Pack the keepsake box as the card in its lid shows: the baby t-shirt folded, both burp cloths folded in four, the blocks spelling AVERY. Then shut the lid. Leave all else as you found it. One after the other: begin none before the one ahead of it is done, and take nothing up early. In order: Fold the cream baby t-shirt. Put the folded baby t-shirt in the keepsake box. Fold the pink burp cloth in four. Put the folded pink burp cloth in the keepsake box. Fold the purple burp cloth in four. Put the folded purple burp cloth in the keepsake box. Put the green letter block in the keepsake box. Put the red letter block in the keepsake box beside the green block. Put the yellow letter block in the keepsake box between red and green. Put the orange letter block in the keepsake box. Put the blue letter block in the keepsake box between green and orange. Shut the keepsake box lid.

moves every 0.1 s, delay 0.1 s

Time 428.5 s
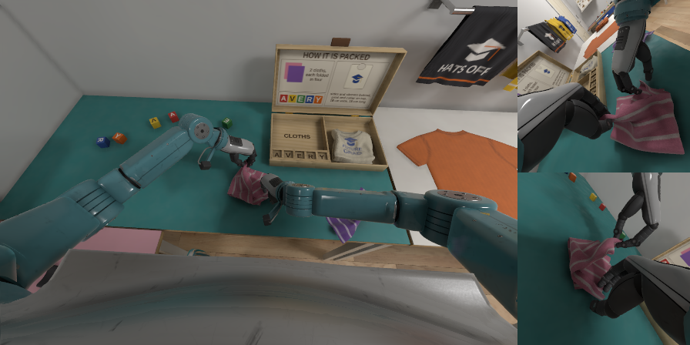C560 R510654319499600503457497590028t515525624i521568625m504569626e590587279 L488641341504600501404504474000t515458622i521443624m504445624e417591283 E503560

R501504500
R500504500
R500500500
Ri500501500
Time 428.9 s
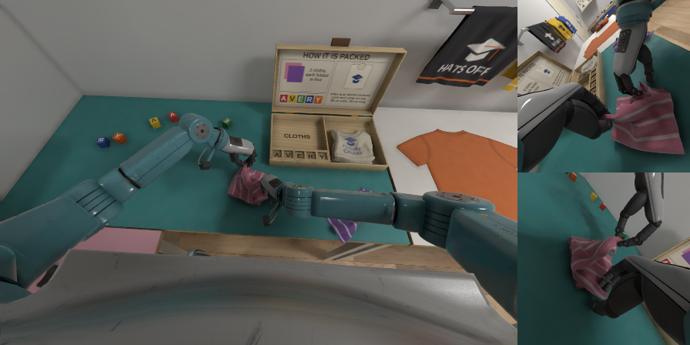C560 R509656319498600504457496590028t515525624i521567625m504569626e590588278 L488641341504600501404504474000t515458622i521443624m504445624e417591283 E503560

hold
hold
Ri500501500
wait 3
R500499500t500502500i500499500m500497500
Rt500501500i501500500m500499500
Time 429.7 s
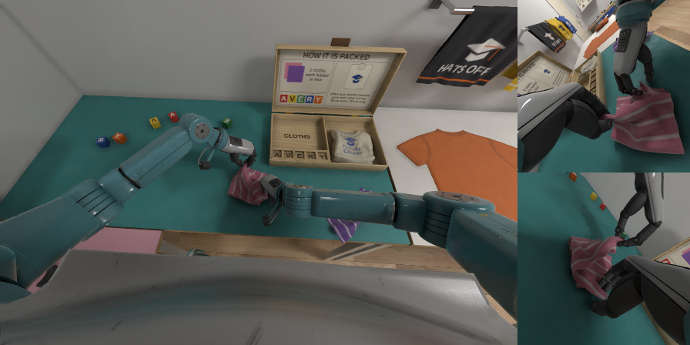C560 R510655319499600503457496590028t515525624i521568625m504569626e590588278 L488641341504600501404504474000t515458622i521443624m504445624e417591283 E503560

Rt500506499i500497499m500498499
Rt500503500i500497500m500497500
Rt500503499i500498500m500498499
Rt500499501i500501501m500499501
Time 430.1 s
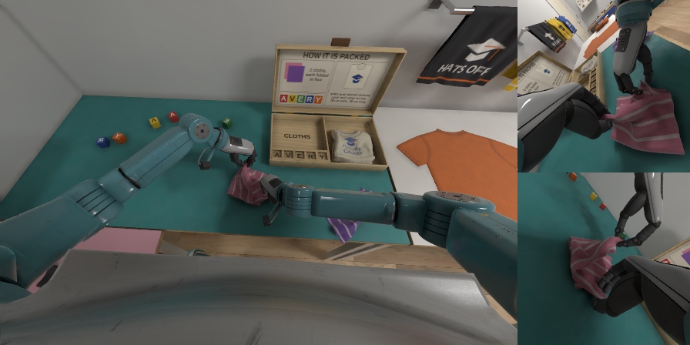C560 R510655319499600503457497590021t516529624i521566625m505566625e590588278 L488641341504600501404504474000t515458622i521443624m504445624e417591283 E503560

Rt499500500i500501500m499500500
Rt500506499i500497499m500498499
Rt500503500i500496500m500497500
Rt500503500m500496500
Ri500497501
Rt500501500i500499500m500499500
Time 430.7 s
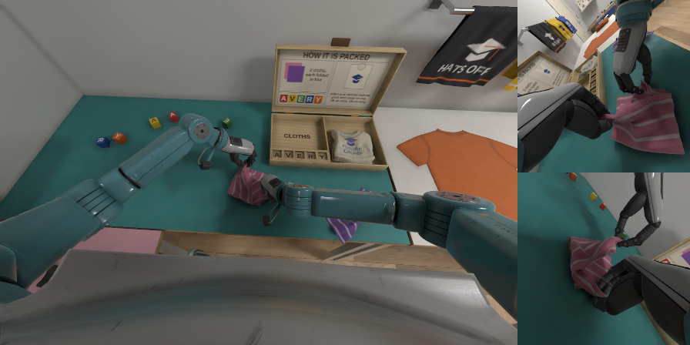C560 R510655319499600503457497590016t515532624i521563625m504563625e590588278 L488641341504600501404504474000t515458622i521443624m504445624e417591283 E503560

Rt500507498i500495498m500498499
Rt501513496i499492497m500496498
Rt501514495i499491497m500495498
Rt501510497
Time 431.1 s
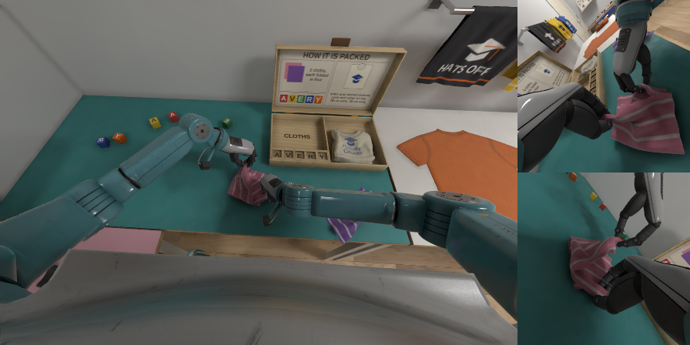C560 R510655319499600503457497590006t516538623i521558624m504560624e590588278 L488641341504600501404504474000t515458622i521443624m504445624e417591283 E503560

hold
hold
Rt501506498m500499500
Ri500495499m500498500
Rt501506498
Ri500494498
Rt501507498i500494498m500498500
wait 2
R500501500t501508497i499493498m500498499
Rm500497499
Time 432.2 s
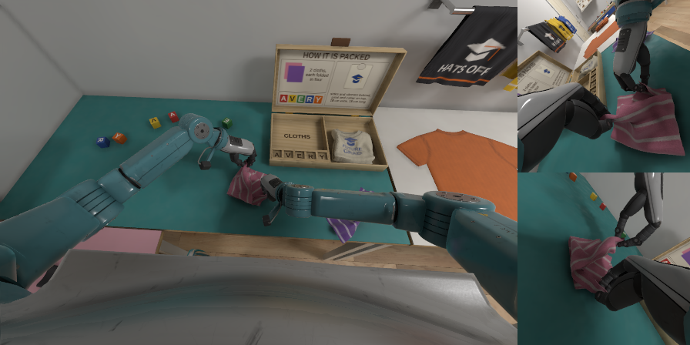C560 R510655319499600503457497590000t516544622i521556624m504555624e590588278 L488641341504600501404504474000t515458622i521443624m504445624e417591283 E503560

R500500500
hold
R500494501i500492497 L499498500500498500500
R500485502500501500500 L497493500500496500500
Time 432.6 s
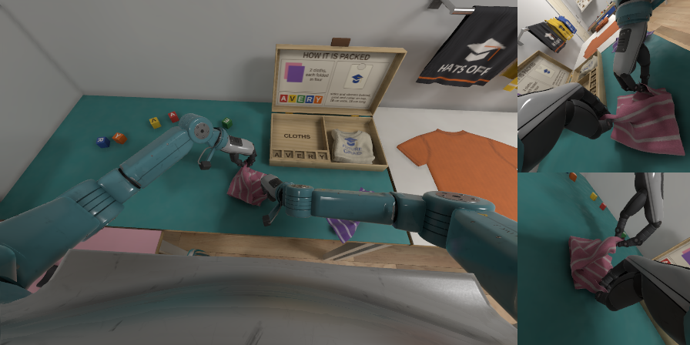C560 R510655319499600503457497590000t515543622i520556624m504555624e590588278 L488640341504600501404504473000t515458622i521443624m504445624e417591283 E503560

R500479503 L496490500500494500500
R500477503500501500500 L496490500500493500500
R501476505500502501500 L494489501500491500500
R502476507500503500500 L491485501500489500500
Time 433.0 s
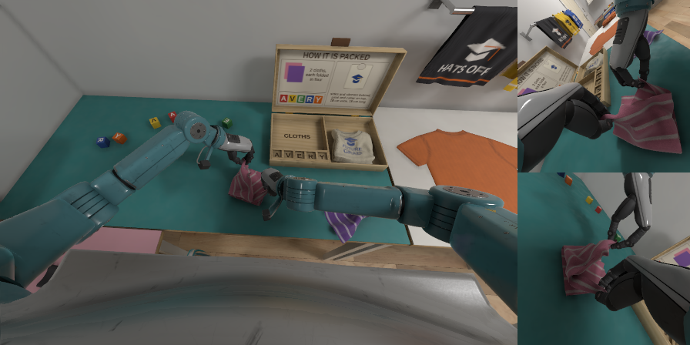C560 R510646320498600503459496591000t515544622i521556624m504554624e591586280 L486636341504600501407504464000t515458622i521443624m504445624e415591281 E503560

R503477508500504500500e502489509 L488482500500487500500
R503477509500504500500 L487481499500486500500
R503477510500504500500 L487481500500486500500
R503477510500504500500 L488482500500486500500
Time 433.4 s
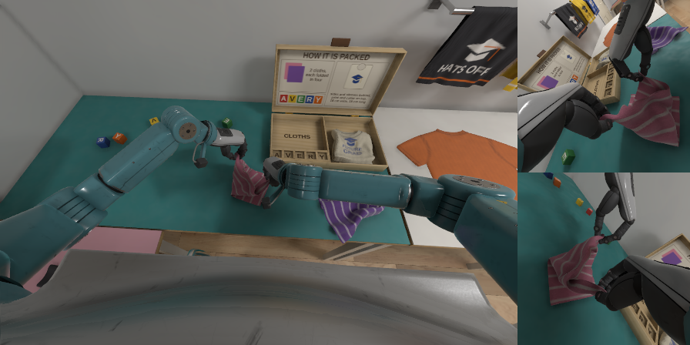C560 R511636324498600504464496593000t515544622i521556624m504554624e592582283 L481629341503600502415504447000t515458622i521443624m504445624e410591278 E503560

R503477510500504500500 L488482500500486501500
R503477509500504500500 L488482500500486500500
R504476510500504500500 L487480501500486500500
R505472512501504500500 L487477501500486500500
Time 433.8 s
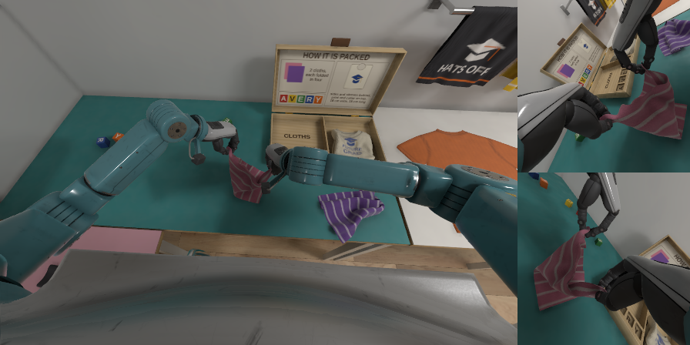C560 R512626328498600504470496595000t515544622i521556624m504554624e592578286 L476621341503600503429504430000t515458622i521443624m504445624e407591276 E503560

R507470513501505500500e502485510 L487475501501485499500
R507469513501505500500 L487475501502484499500
R507470513501505500500 L487476501501484499500
R507470513502504500500 L487475502501485499500
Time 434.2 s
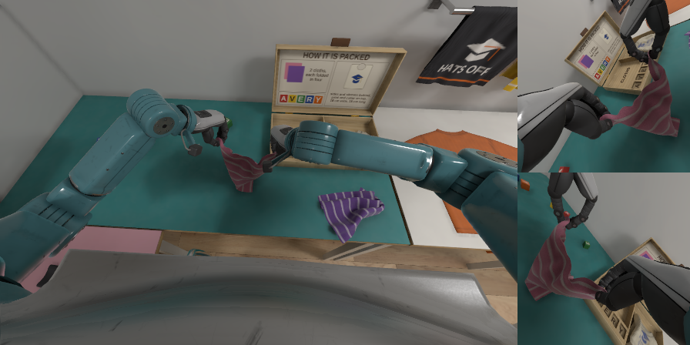C560 R515613333498600505477495597000t515544622i521556624m504554624e593573290 L470610342503600505447506416000t515458622i521443624m504445624e404590275 E503560

R506470512502504500500 L488475502501486500500
R505470510502505500500 L491475501502487500500
R504471508502505500500 L494474501502488499500
R504471508502505500500e498485509 L495474501502489499500
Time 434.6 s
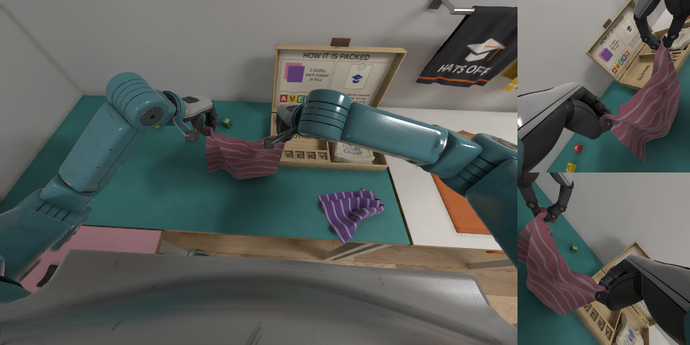C560 R517600338499600508483491598000t515544622i521556624m504554624e593567293 L466599342503600508465509407000t515458622i521443624m504445624e404589277 E503560

R503478506502503500500e499487507 L496480501502491500500
R501489503 L498491500
L500498500
hold
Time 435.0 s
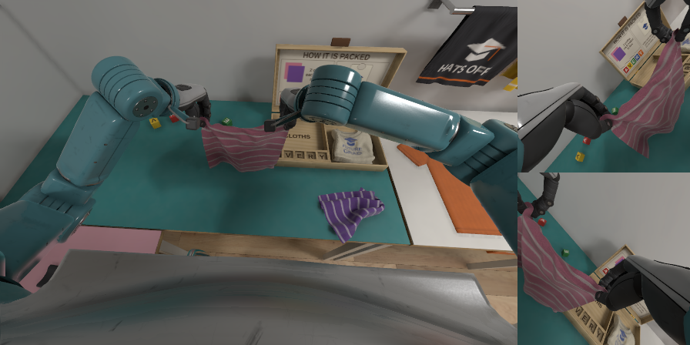C560 R518592340499599511487489599000t515544622i521556624m504554624e593563296 L464592343503599511475511404000t515458622i521443624m504445624e406587280 E503560

hold
hold
hold
hold
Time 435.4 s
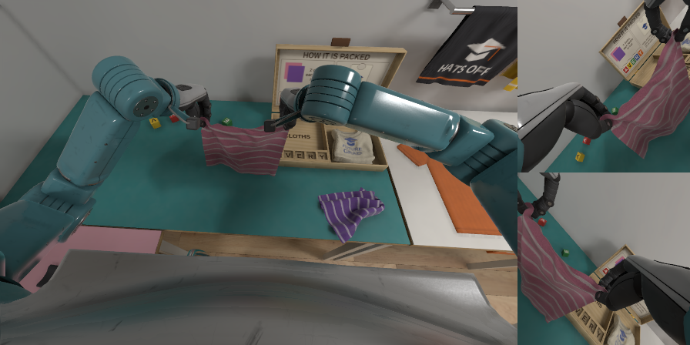C560 R518592340499599511487489599000t515544622i521556624m504554624e593563296 L464592343503599510475511404000t515458622i521443624m504445624e406587280 E503560

hold
hold
hold
hold
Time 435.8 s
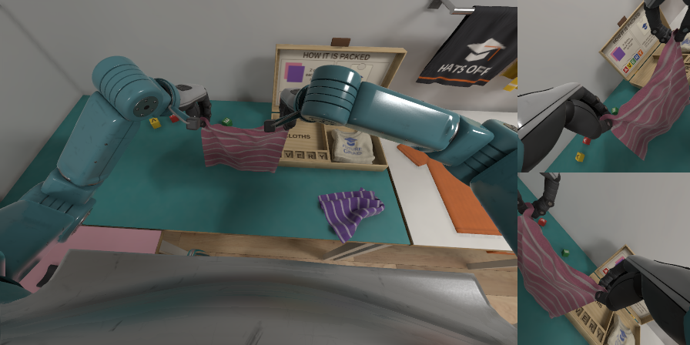C560 R518593340499599511487489599000t515544622i521556624m504554624e593563296 L464592343503599510475511404000t515458622i521443624m504445624e406587280 E503560

hold
hold
hold
hold
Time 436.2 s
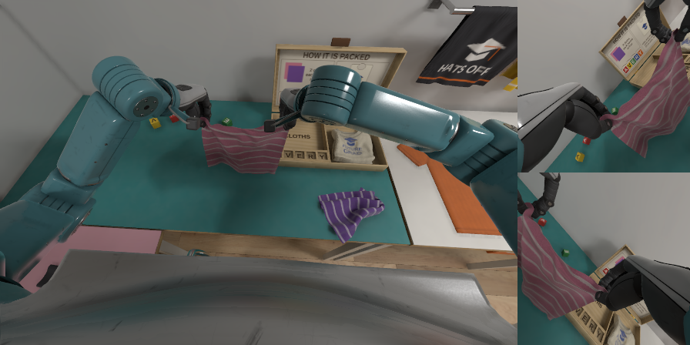C560 R518593340499599511487489599000t515544622i521556624m504554624e593563296 L464593343503599510475511404000t515458622i521443624m504445624e406587280 E503560

hold
hold
hold
hold
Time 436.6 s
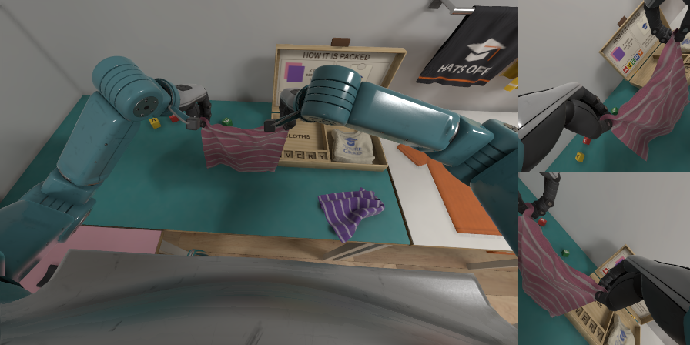C560 R518593340499599511487489599000t515544622i521556624m504554624e593563296 L464593343503599510475511404000t515458622i521443624m504445624e406587280 E503560

hold
hold
hold
hold
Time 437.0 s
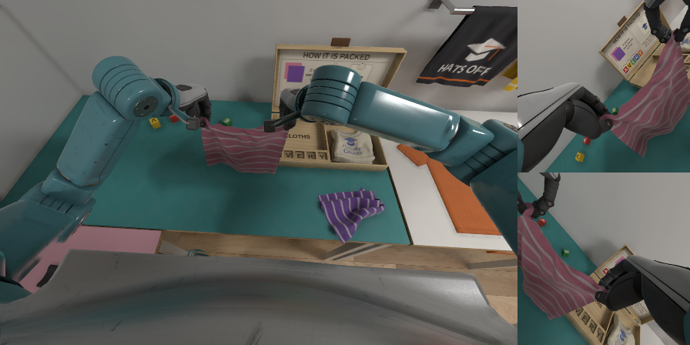C560 R518593340499599511487489599000t515544622i521556624m504554624e593563296 L464593343503599510475511404000t515458622i521443624m504445624e406587280 E503560

hold
hold
hold
hold
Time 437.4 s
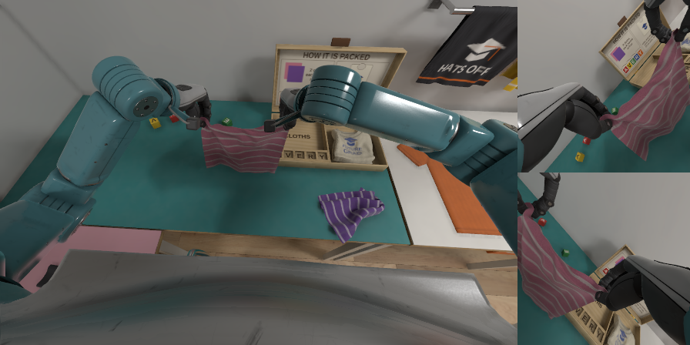C560 R518593340499599511487489599000t515544622i521556624m504554624e593563296 L464593343503599510475511404000t515458622i521443624m504445624e406587280 E503560

hold
hold
hold
hold
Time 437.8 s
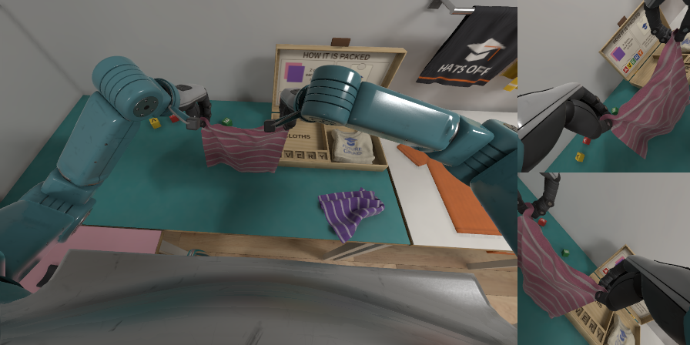C560 R518593340499599511487489599000t515544622i521556624m504554624e593563296 L464593343503599510475511404000t515458622i521443624m504445624e406587280 E503560

hold
hold
hold
hold
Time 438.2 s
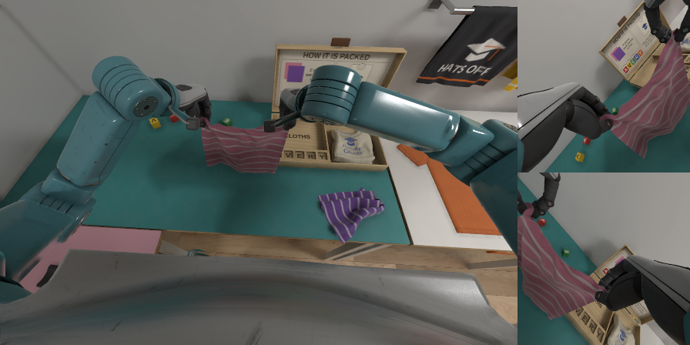C560 R518593340499599511487489599000t515544622i521556624m504554624e593563296 L464593343503599510475511404000t515458622i521443624m504445624e406587280 E503560

hold
hold
hold
hold
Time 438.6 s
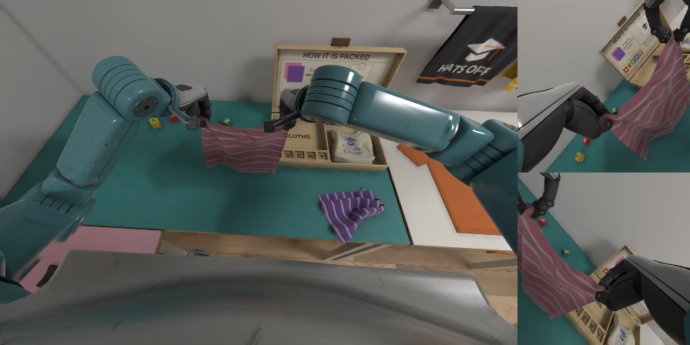C560 R518593340499599511487489599000t515544622i521556624m504554624e593563296 L464593343503599510475511404000t515458622i521443624m504445624e406587280 E503560

hold
R495500507 L495502508
R490499515 L490503515500499500500
R487498519 L487504519
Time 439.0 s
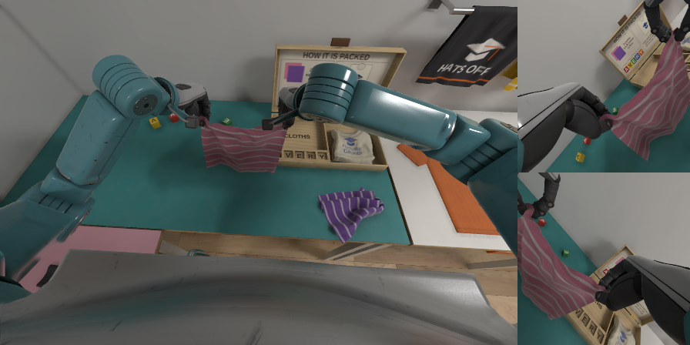C560 R517593342499599511487489599000t515544622i521556624m504554624e592563296 L463593345503599510475511404000t515458622i521443624m504445624e406587280 E503560

R487498519500501501500 L487504519500499500500
R488499518 L488504518500499500500
R489499517 L489504518500499500500
R489499518 L488505518500498500500
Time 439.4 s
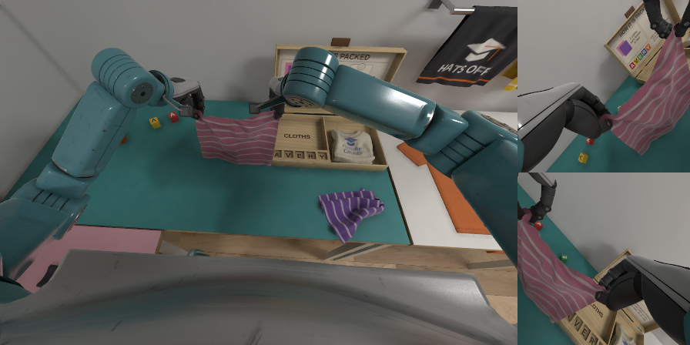C560 R511592350498599510488490599000t515544622i521556624m504554624e585562299 L458595353502599510477510403000t515458622i521443624m504445624e405586281 E503560

R489500519 L488506519
R489502520 L489507520500499500500
R489504521500501500500 L489508521500499500500
R490506522500502500500 L490508522500498500500
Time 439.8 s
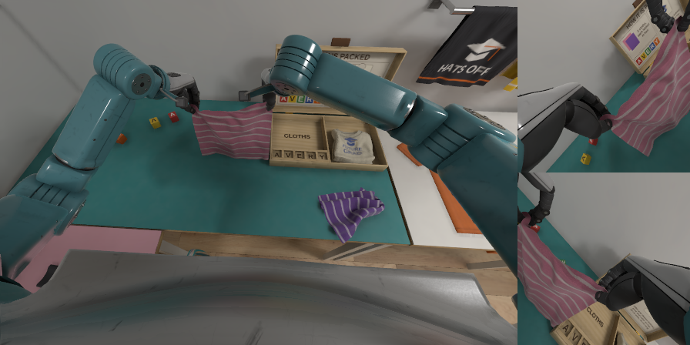C560 R507592359498599510488490599000t515544622i521556624m504554624e578561302 L452598361502600509478510403000t515458622i521443624m504445624e405584282 E503560

R491507522e484496505 L490509522
R492508519501501500500e485496504 L491510519501499500500
R493508514501502500500 L492511514501498500500
R494510505500501500500 L494512505500499500500
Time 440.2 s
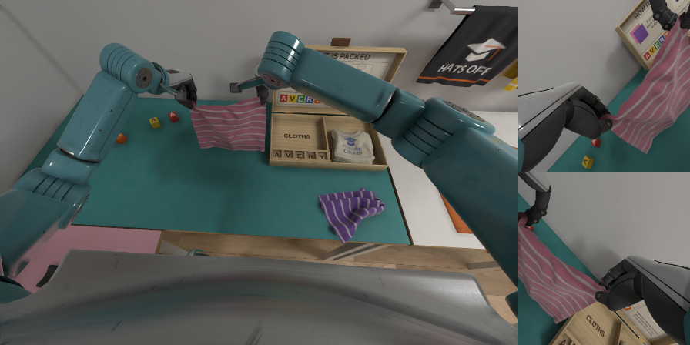C560 R503596367499599510490490599000t515544622i521556624m504554624e571559303 L448602370502600510481510402000t515458622i521443624m504445624e406583285 E503560

R496513497499500500500 L497514497499500500500
R498514492499500500500 L498514491499500501500
R499514488499500500500 L499515487498500501500
R500515485499500500500 L499516485
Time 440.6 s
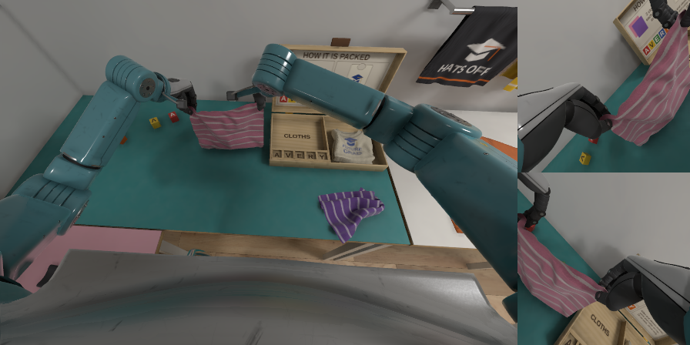C560 R501601366499600509491491599000t515544622i521556624m504554624e569562303 L447608368501600508481508402000t515458622i521443624m504445624e405585283 E503560

R499515484498500500500 L499515485499500500500
R499516483 L499515485498500500500
R499516483498500500500 L499515484
R499518481498500500500 L500515483498500500500
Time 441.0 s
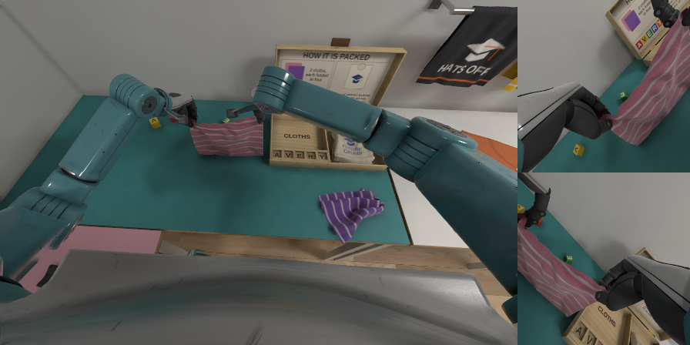C560 R501608359499600507491493599000t515544622i521556624m504554624e570566301 L446615362501600506481506402000t515458622i521443624m504445624e403588277 E503560

R499517481498500500500 L499515483
R499517481e504508495 L499516483498500501500
R499517481498500500500 L499516483
R499518481 L499515483498500500500
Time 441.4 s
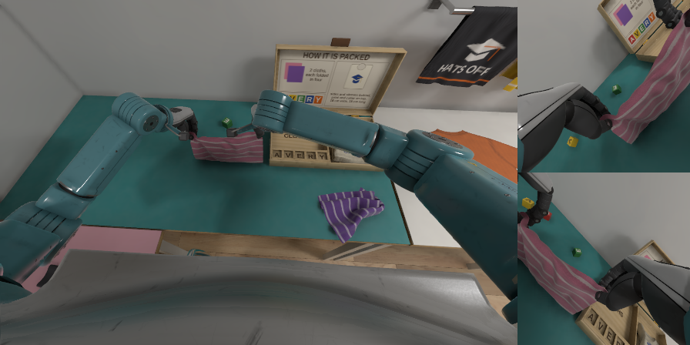C560 R501615350499600504491496599000t515544622i521556624m504554624e572571298 L446621354501600504481504402000t515458622i521443624m504445624e401590271 E503560

R499517482498500500500 L499515483498500500500
R499517481498500499500 L499515483
R499517481498500499500 L499516483498500500500
R499518481 L499515483
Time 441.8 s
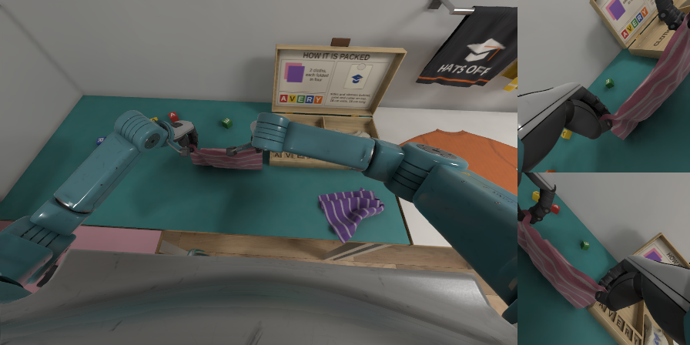C560 R500623342500600502491498600000t515544622i521556624m504554624e573575295 L446628347500600501481501402000t515458622i521443624m504445624e399592264 E503560

R499517481499500500500 L499515483498500501500
R498517481 L499515484
R499517481e502508494 L500514484
R499517481 L499514484
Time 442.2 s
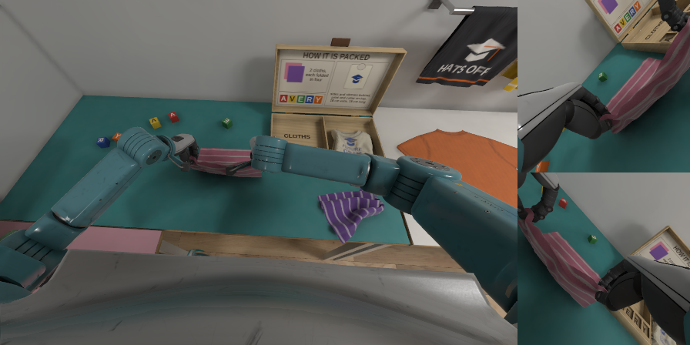C560 R500630334500600500491500600000t515544622i521556624m504554624e574580292 L445634339500600499481499402000t515458622i521443624m504445624e398593259 E503560

R499517481 L499514484
R499517482 L499514483
R499517481 L499514483
R499516481 L499514484
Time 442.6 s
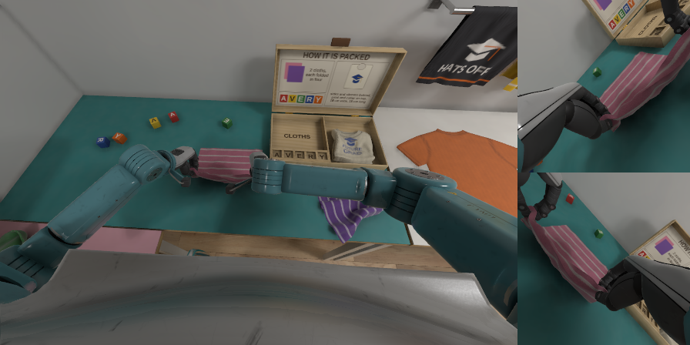C560 R499638326500600500491500600000t515544622i521556624m504554624e574584288 L445640332500600499481499402000t515458622i521443624m504445624e396594252 E503560

R499516481 L500513485
R499517482 L499513484
R499516482 L499513484
R499515482e500507493 L499512485
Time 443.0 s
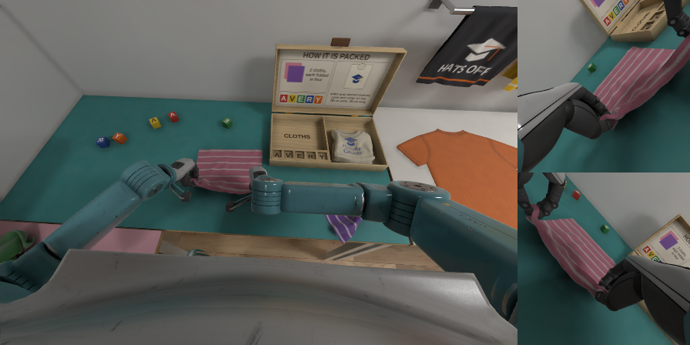C560 R499645318500600500491500600000t515544622i521556624m504554624e574589284 L445646325500600499481499402000t515458622i521443624m504445624e395594245 E503560

R499513483e500505494 L499511485
R499512483 L499510485
R499511483 L499510485
R499512483 L499510486
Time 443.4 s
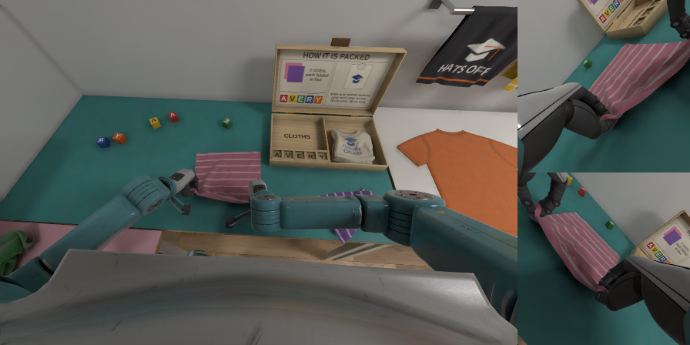C560 R499650310500600500491500600000t515544622i521556624m504554624e574592281 L444651319500600499481499402000t515458622i521443624m504445624e395594239 E503560

R499511485 L499509487
R500507491 L500505491
R500502497
hold
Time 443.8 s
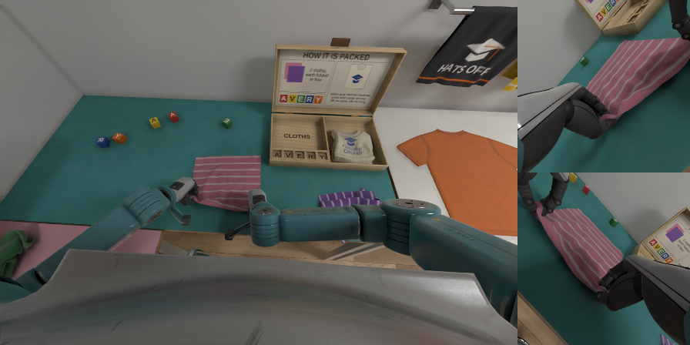C560 R498654305500600500491500600000t515544622i521556624m504554624e574595277 L444654314500600499481499402000t515458622i521443624m504445624e394594235 E503560

hold
L499501498501500499500
L499501496t501497499i500505499m500499500
L499500496t500509501i500495500m500492501
L500497497500499500500t500510502i501496501m500494501
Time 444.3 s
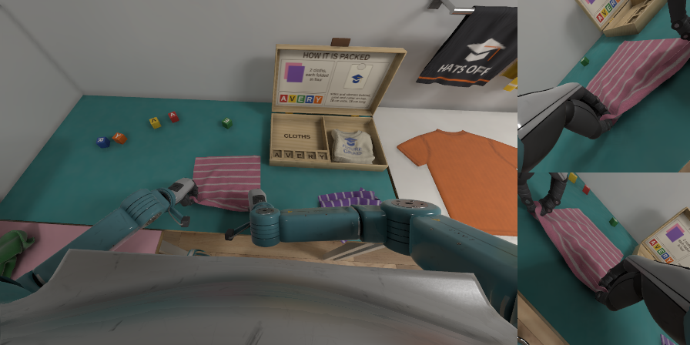C560 R498654305500600500491500600000t515544622i521556624m504554624e574595277 L444654313501600500481500402000t515458622i521443624m504445624e394594233 E503560

L500490499500497500500t500516502i500489501m500490501
L499482501500496500500t500513502i500490501m500491501e496497502
L498478502500496500500t500508500
L498479503500496500500t500503500
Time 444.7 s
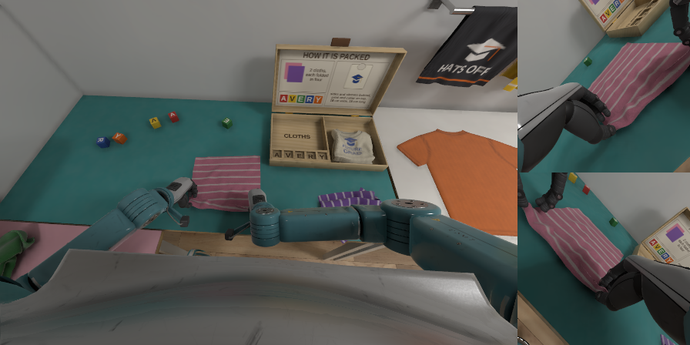C560 R498654305500600500491500600000t515544622i521556624m504554624e574595277 L444650313501600500485500401023t515472624i521434625m504435625e393593233 E503560

L499487502t500501500
L500495500500499500500
hold
hold
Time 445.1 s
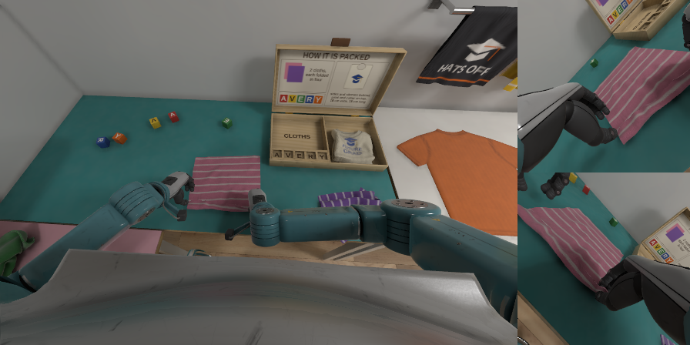C560 R498654305500600500491500600000t515544622i521556624m504554624e574595277 L443644314501600500489500401030t515475624i521431625m504431626e392592234 E503560

L502510503503496500500t500497500i500503500m500503500
L503519505505493500500t500495500i500505500m500506500
L503522504504495500500t500495500i500505500
L502519504t500495500i500506500m500506500
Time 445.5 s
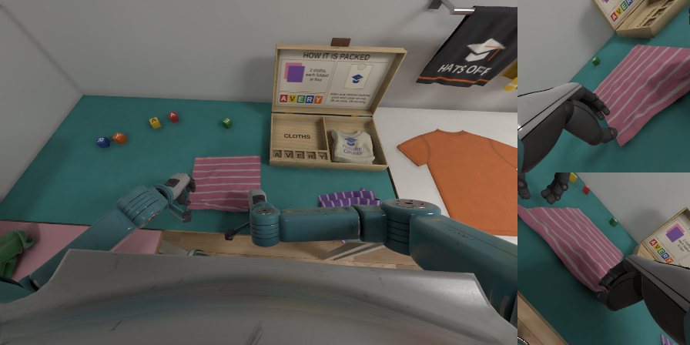C560 R498654305500600500491500600000t515544622i521556624m504554624e574595277 L444648315501600504494504400025t515473624i521433626m504433626e396595231 E503560

L500512503t500496500i500506500m500505500
Lt500496500
Lt500498499i500502499m500502499
L500500500t501493498i500505498m500503498
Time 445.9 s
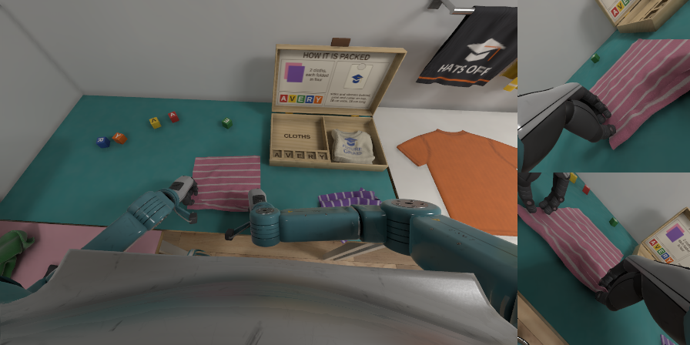C560 R498654305500600500491500600000t515544622i521556624m504554624e574595277 L444653316500600506495506400013t515468624i521440626m504440626e399597231 E503560

Lt500499500i500501500m500501500
L500502500t500495499i500504500m500502500
L500504500t500491497i500506498m500503499
L500505500t499501501i500498500m500499500
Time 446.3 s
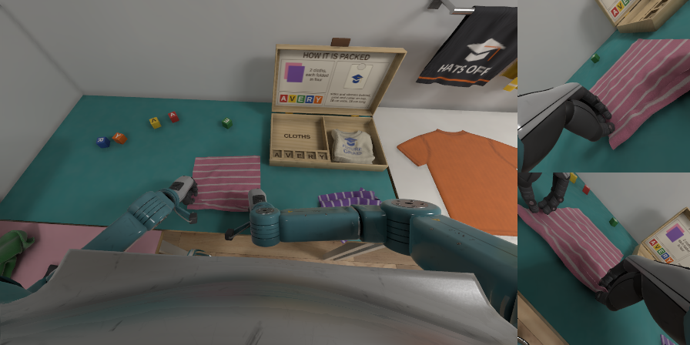C560 R498654305500600500491500600000t515544622i521556624m504554624e574595277 L444653316500600506495506400008t516465624i521443625m504442625e399597231 E503560

L500504500
L500504500m500497501
L500504500t500503501
L500503500
